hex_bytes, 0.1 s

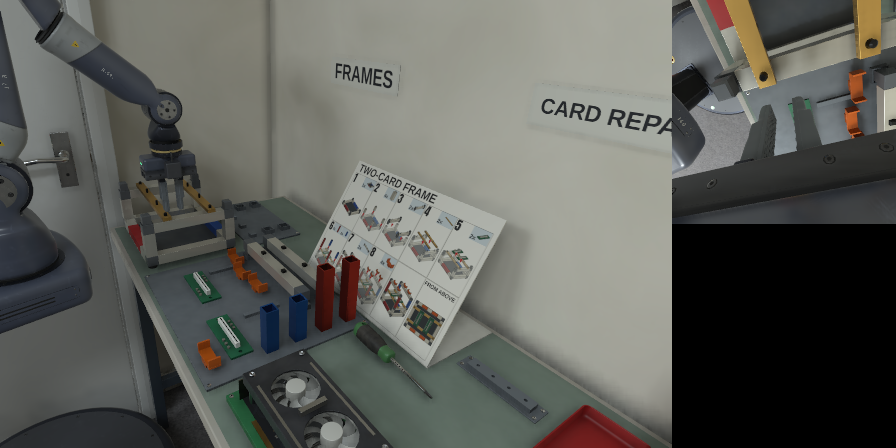R -363 387 930, 0 100 0, 82 0 57, 20. Base. Camera 547, 2 41 91, 100 -5 0

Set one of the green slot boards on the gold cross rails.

71C8158B7800800800D23800800800
